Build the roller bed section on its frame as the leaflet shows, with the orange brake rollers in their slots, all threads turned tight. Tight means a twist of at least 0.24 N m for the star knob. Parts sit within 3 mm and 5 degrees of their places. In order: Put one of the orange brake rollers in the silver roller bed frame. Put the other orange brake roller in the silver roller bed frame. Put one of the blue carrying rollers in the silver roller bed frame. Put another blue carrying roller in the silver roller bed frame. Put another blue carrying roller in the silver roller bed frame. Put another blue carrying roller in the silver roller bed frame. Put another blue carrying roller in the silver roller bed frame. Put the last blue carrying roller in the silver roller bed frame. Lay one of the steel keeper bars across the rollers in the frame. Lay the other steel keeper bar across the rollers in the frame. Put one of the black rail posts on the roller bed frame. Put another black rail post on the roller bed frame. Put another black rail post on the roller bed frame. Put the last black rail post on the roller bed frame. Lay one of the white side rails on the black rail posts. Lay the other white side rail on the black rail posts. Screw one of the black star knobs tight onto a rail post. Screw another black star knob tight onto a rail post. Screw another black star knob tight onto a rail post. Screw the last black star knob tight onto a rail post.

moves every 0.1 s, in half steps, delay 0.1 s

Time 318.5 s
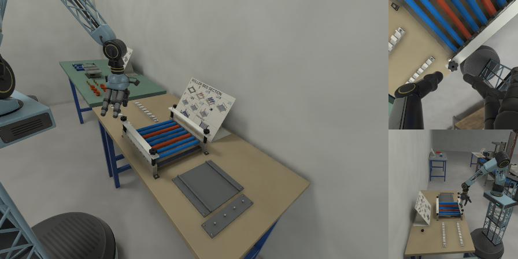C532 R416614470499600500489500401046t500464676i530625657m500533678r470623659e340458461

B504500500
B516500500
B532500500
B545500500
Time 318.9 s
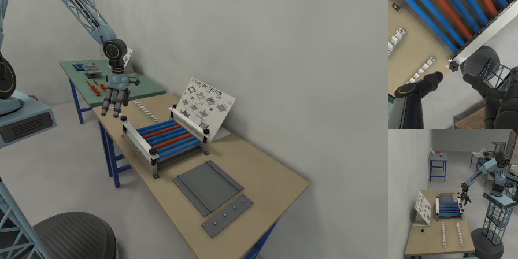C532 R416614472500600500489500401046t500464676i530625657m500533678r470623659e341458463

B552500500
B551500499
B543500499
B529500500
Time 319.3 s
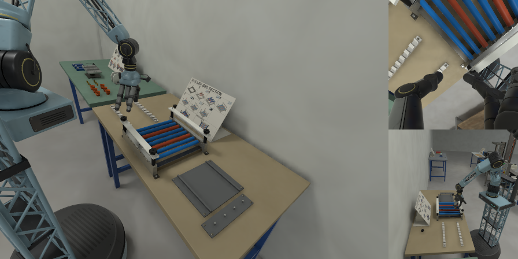C532 R426614490499600500489500401046t500464676i530625657m500533678r470623659e350458481

B514500500
hold
hold
hold
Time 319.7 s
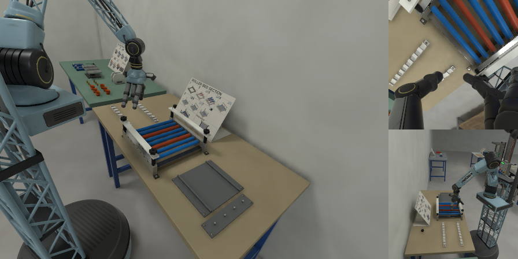C532 R430614496499600500489500401046t500464676i530625657m500533678r470623659e354459488

R500498502t500499500r500502498
R505490511500498500500t500500501
R512482524500492500500t500504500i500498502m500493499r500501499
R520486543500474502500t500501500i500501500m500499500r500503497
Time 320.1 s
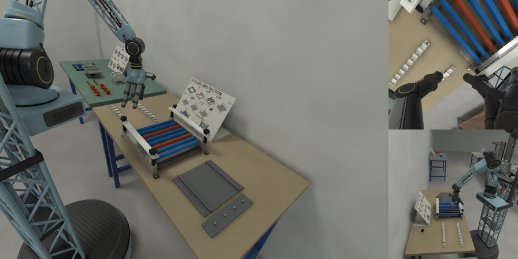C532 R430613497499600500489500401046t500464676i530625657m500533678r470622659e354458487

R526494558500452502500t500503499i500500501m500496499r500503497
R531502565500432502500t500501500i500500499m500502501r500504496
R532508567503418503500
R531510565503412503500i500501499r500505496
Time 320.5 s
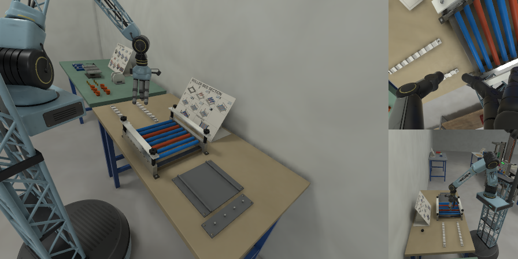C532 R436612510498600499528500404041t500466675i530623658m500531678r470621660e361460490

R530512561501412504500r500503497e547516516
R526512558501414504500r500503497e543518517
R523514556501414504500r500501499
R525514554501412504500
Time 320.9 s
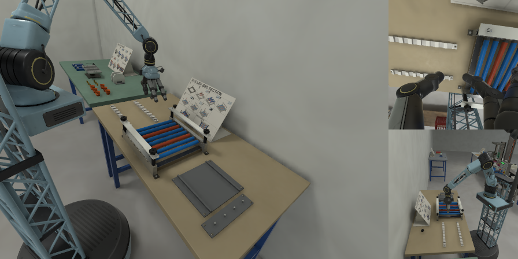C532 R441614523496600497580502440042t500466676i530625656m500532678r470624657e371464493

R527514553498412502500
R523514554498412502500
R523514554498414502500
R524516552498414502500
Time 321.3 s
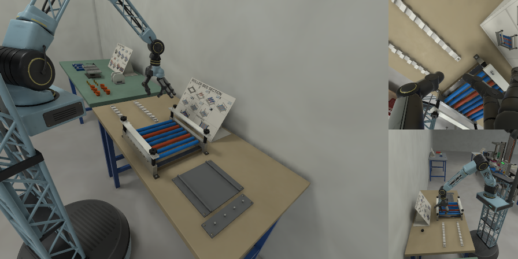C532 R446617533496600493600503492042t500466676i530625657m500532678r470625657e377467496

R525518554498412500500e531526518
R523518556498412500500e527528518
R524520558498414500500
R528520559498414498500
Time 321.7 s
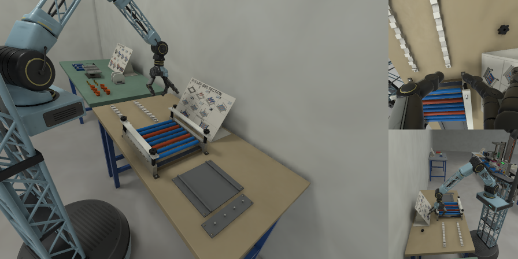C532 R451621544500599490584506553042t500466676i530625657m500532678r470625657e384473499

R530524561498412498500
R530526567498412498500
R533530572500414498500
R538536584500416498500
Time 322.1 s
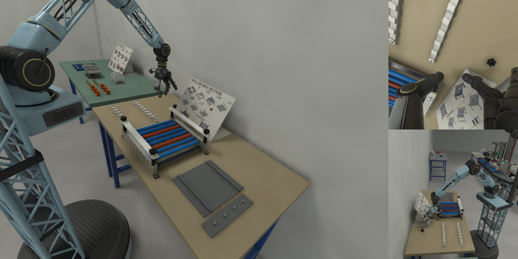C532 R458626559507599490528508596042t500466676i530625657m500532678r470625657e394482504

R542542593499418496500
R545550596501432496500
R546552592502452498500e541584536
R540548575502472500500e532582534
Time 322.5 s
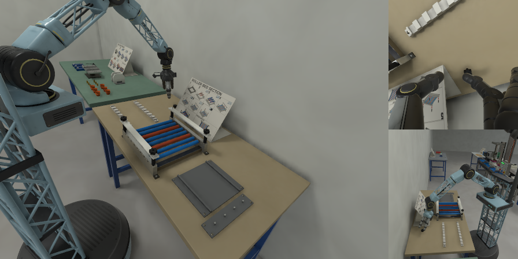C532 R465634576513599494480509597042t500466676i530625657m500532678r470625657e402493509

R530546559502486500500
R519540537
R513536520
R508528506
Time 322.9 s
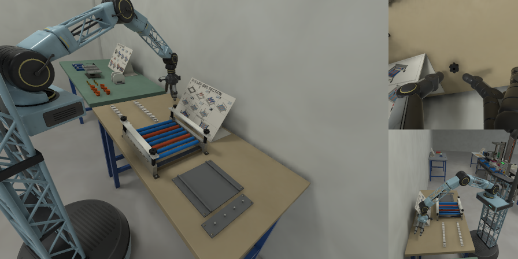C532 R472644589513599495466509594042t500466676i530625657m500532678r470625657e408509515

R504520499
hold
R500502500
hold
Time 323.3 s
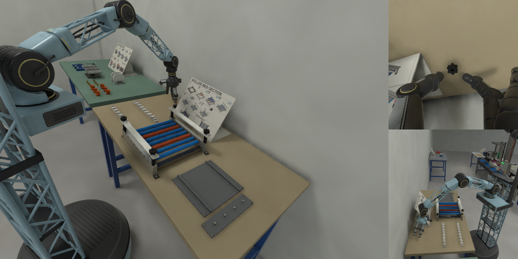C532 R473648590513599496466509594042t500466676i530625657m500532678r470625657e409513516

hold
hold
hold
R500484498
R500468498500496500500
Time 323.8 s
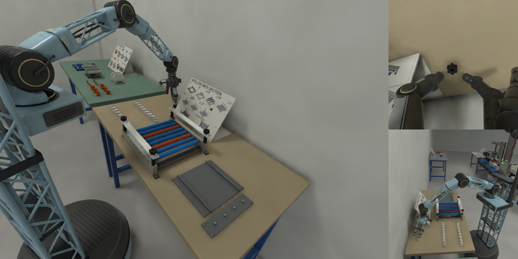C532 R473648590513599496467508594042t500466676i530625657m500532678r470625657e409513516

R502454500502482502500
R503452497501464504500
R507456496499444506500
R505464497498428509500
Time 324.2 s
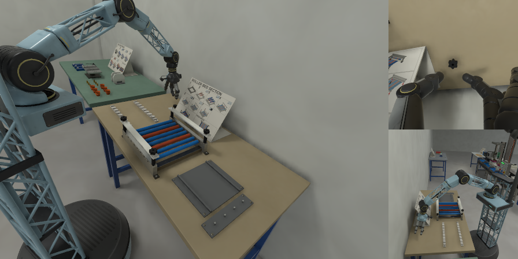C532 R473638589512599500445507583042t500466676i530625657m500532678r470625657e412504510

R506472499498418511500
R506476499498416511500
R508476498496416511500
R506480499494420510500
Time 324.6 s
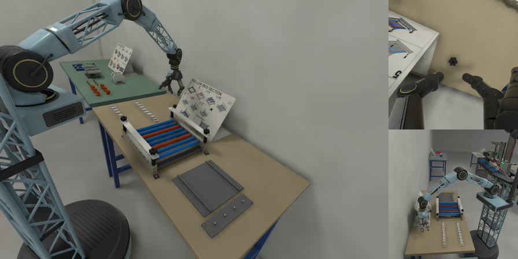C532 R474633589505600503410504544042t500466676i530625657m500532678r470625657e421502504

R506506499494438508500
R505536497497460505500
R503558497498480502500
R502560500
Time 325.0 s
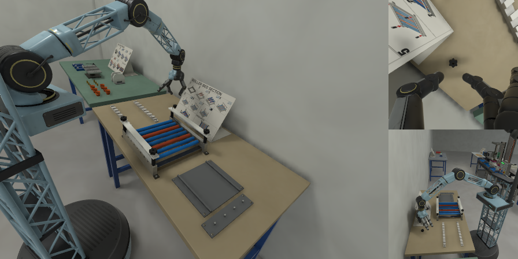C532 R475636589500600500400500504042t500466676i530625657m500532678r470625657e429506501

R500554500
R500542500
R500528498
R500516500
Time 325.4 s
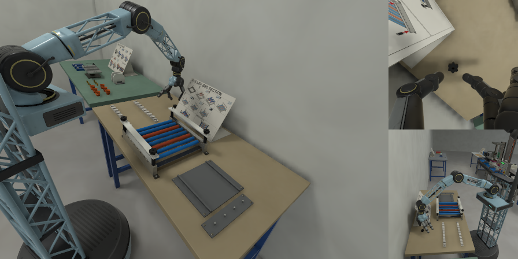C532 R475647589500600500400500504042t500466676i530625657m500532678r470625657e431514503

R500508500
R500504500
hold
hold
hold
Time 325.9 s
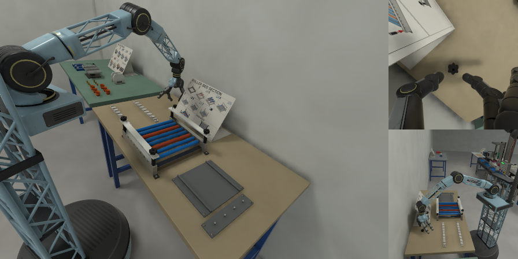C532 R475648589500600500400500504042t500466676i530625657m500532678r470625657e431514503

R500516500
R498534500
R498550500498500502500
R500548500t500502500m500498500
R500542498500500500500t500505500m500494500
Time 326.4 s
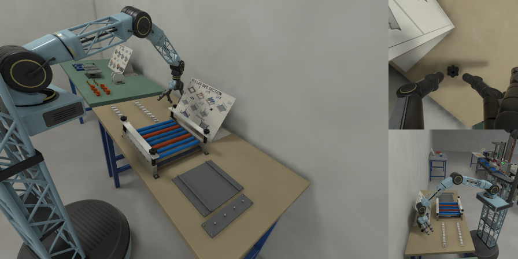C532 R475654589499600500400499504042t500466676i530625657m500532678r470625657e432519504

R500528500
R498514500t500505500m500494500
R500504500t500505500m500494500
Rt500505500m500494500
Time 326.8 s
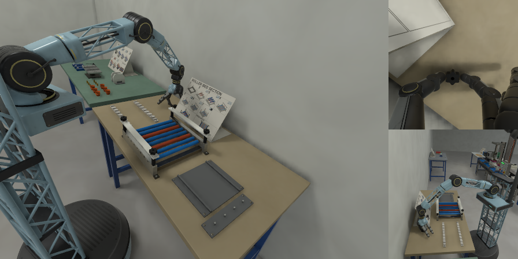C532 R475660589499600500400499504032t500471676i530625657m500526678r470625657e432524506

Rt500501500m500498500
Rt500508497i500497503m500486495r500497503
Rt500516494i500493506m500473488r500493506
Rt500523490i500493506m500464482r500493506
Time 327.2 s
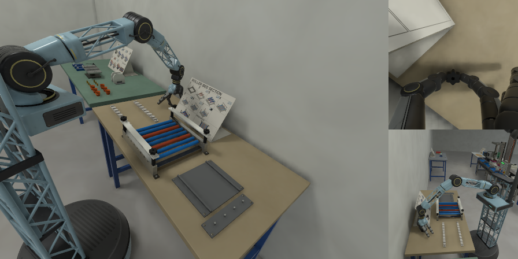C532 R475660589499600500400499504027t500473676i530624657m500524679r470625657e432523505

Ri500492506r500492506
Rt500523491i500492506r500492506
Ri500492506r500492506
R500496500i500492505r500492505
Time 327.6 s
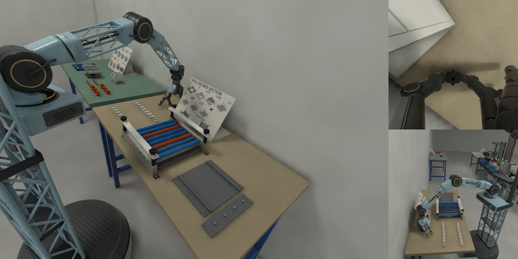C532 R475660589499600500400499504024t500475675i530614665m500522678r470614666e432523505

R500484500i500492505r500492505e492488502
R500466500i500492505r500492505
R500440500i500492505r500492505
R500420500i500492504r500493504
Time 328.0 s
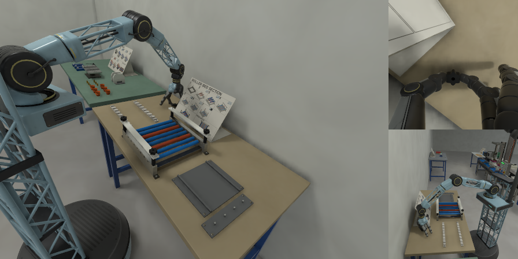C532 R475657589499600500400499504024t500475675i530606671m500522678r470606671e431521505

R500402500
R498396498
R499396496i500496502r500498501
R500400490
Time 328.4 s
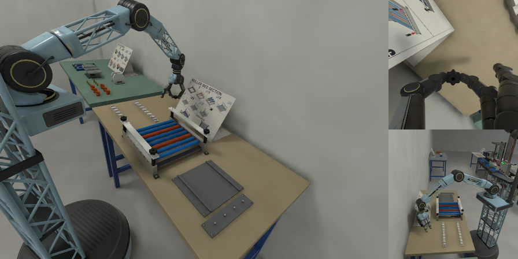C532 R475638589500600500400500504024t500475675i530598675m500522678r470599675e429508501

R501412469
R502422444
R503438413498498500500
R502450393498496500500
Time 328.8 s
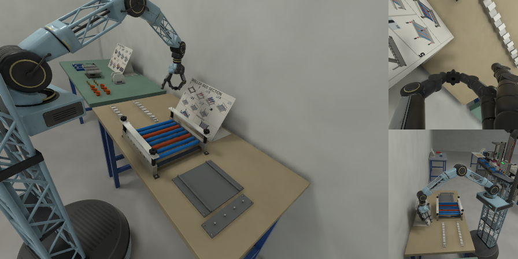C532 R475620583500600500400500504024t500475675i530595677m500522678r470598675e427494494

R503466378498494502500
R502478374498492502500
R501492372498492502500e496436429
R500504375498492500500
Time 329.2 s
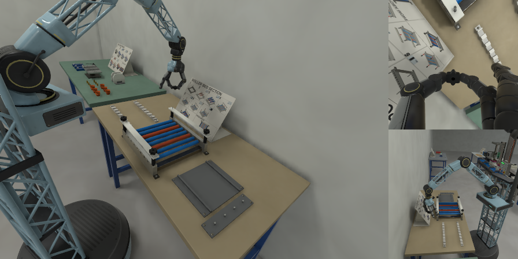C532 R476612559500600500400500499024t500475675i530594677m500522678r470598675e427476478

R501514379498492500500
R500520385498492502500
R503526405498494502500
R502532428500496500500
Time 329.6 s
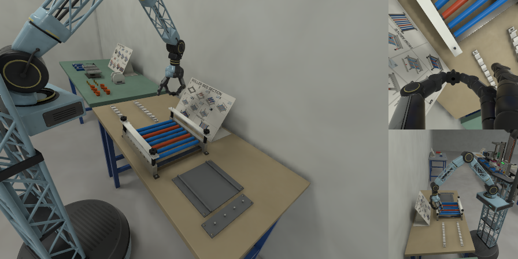C532 R476615531499600500400499493024t500475675i530594677m500522678r470598675e428466462

R500536455
R500534473
R499526488498500500500
R499518496
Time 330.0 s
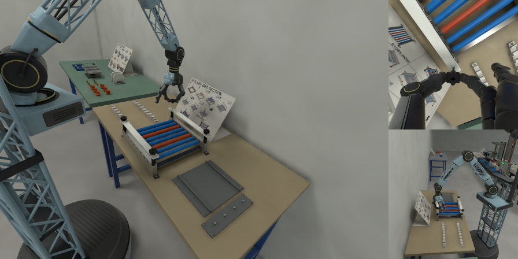C532 R477622522500600500400500492024t500475675i530594677m500522678r470598675e430467461

R500508500
hold
R500500500
hold
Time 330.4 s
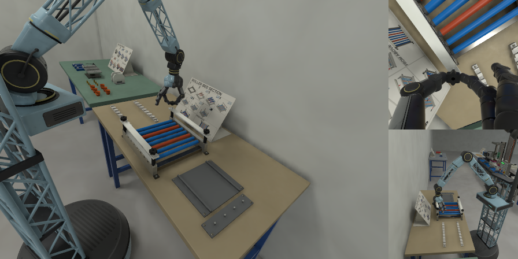C532 R477623522500600500400500492024t500475675i530594677m500522678r470598675e430467461

hold
hold
R500508500500500502500
R502516498
R502522498
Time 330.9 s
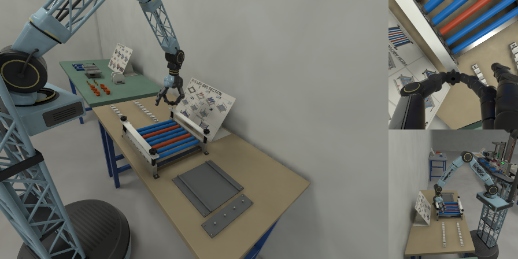C532 R477624522499600500400499492024t500475675i530594677m500522678r470598675e431468461

R500520498
R498516500
R500512500
hold
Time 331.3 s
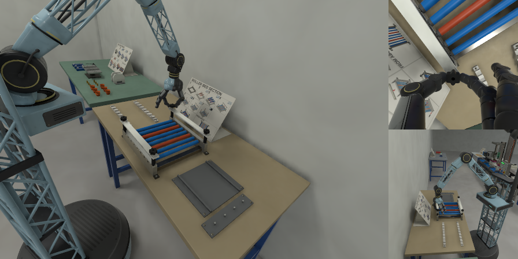C532 R477628522499600500400499492024t500475675i530594677m500522678r470598675e433470463

hold
hold
R500500500500524500500
R500500500500550500500
